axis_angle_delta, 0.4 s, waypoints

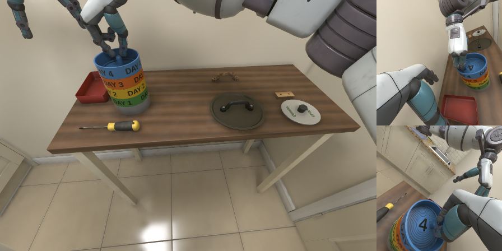R 652 374 192, 18 6 -98, -29 96 1, 3, tips 21 41 153, 24 74 155, 8 54 93. L 640 553 245, 0 0 -100, -82 58 0, 119, tips 21 16 151, 30 -131 152, 6 -133 153. Base. Camera 249 21 397, 62 18 -76, 28 -96 0

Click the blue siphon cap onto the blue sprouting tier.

right position: 0.0 0.3 0.7; rotation: -0.28 0.96 0.00 9.9; gripper: 0.0; thumb: 0.0 0.6 0.0; index: 0.1 -0.7 0.0; middle: 0.0 0.0 0.1
left position: 0.0 0.0 0.0; thumb: 0.0 0.0 0.0; index: 0.0 0.0 0.0; middle: 0.0 0.0 0.0
base: 0.0 0.0 0.0
